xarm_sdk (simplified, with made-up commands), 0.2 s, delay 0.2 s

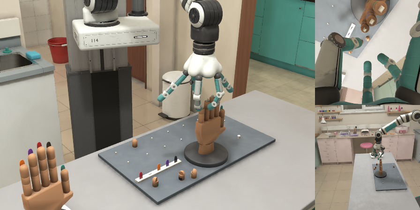R 686 164 231, 2 0 -100, 100 -2 2, 43, tips 0 -30 146, 111 -36 131, 17 24 146, -17 24 146, -111 -36 131. Base. Camera 1578 -270 685, -86 29 -43, 32 95 1
arm.set_servo_cartesian([685.7, 163.6, 231.1, 178.9, -0.2, 89.1])
arm.set_gripper_position(233)
arm.move_thumb(0.0, -29.6, 146.3)
arm.move_index(110.7, -36.0, 131.2)
arm.move_middle(17.1, 24.1, 146.3)
arm.move_ring(-17.3, 24.1, 146.2)
arm.move_little(-110.9, -36.1, 131.0)
base.move(0.0, 0.0, 0.0)

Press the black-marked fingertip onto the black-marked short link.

arm.set_servo_cartesian([733.4, 94.7, 149.0, 179.9, -0.3, 60.6])
arm.set_gripper_position(237)
arm.move_thumb(0.0, -29.2, 145.8)
arm.move_index(114.1, -37.0, 127.6)
arm.move_middle(17.1, 24.3, 146.5)
arm.move_ring(-17.4, 24.5, 146.2)
arm.move_little(-112.4, -36.4, 129.3)
base.move(0.0, -0.1, 0.0)
